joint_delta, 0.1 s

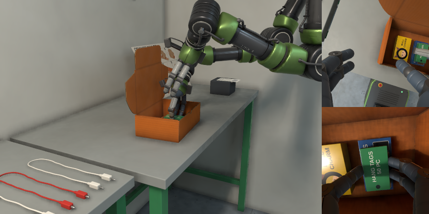R joints -38 20 67 33 -61 109, 510 161 36, 16 1 -99, 9 -100 0, 37, tips 0 -26 145, 12 28 147, -12 28 146. L joints 36 -11 128 50 -105 77, 425 340 195, 42 8 -90, 24 -97 3, 69, tips 0 44 145, 12 -43 147, -12 -43 147. Torso joints 710. Base. Camera 31 1138 387, 46 -84 -28, -88 -48 -1

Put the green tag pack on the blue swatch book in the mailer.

R500500500500500500485t500506499i500493498m500496499 L500500500500500500501t500501500i500500500m500500500 B500500500
